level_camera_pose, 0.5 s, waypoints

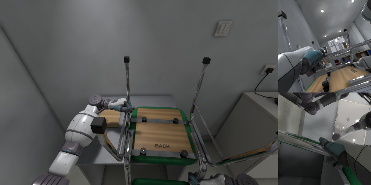R 257 726 270, -58 35 73, -81 -21 -54, 0, tips 85 117 97, 31 47 78, 7 50 70. L -28 517 491, 77 59 -25, -62 78 -7, 0, tips 71 -123 96, 33 -58 71, 7 -56 68. Base. Head 0 35. Camera 1398, 0 58 81, 100 0 0
R564682317442535573419479446000t500500500i500500500m500500500 L493629373577559475438578493000t500500500i500500500m500500500 B500500500 E500500

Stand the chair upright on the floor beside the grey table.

R565677316443533575418478447000t498500501i500501496m500503497 L491624374578557475440580492000i500497499m500497497 E498502
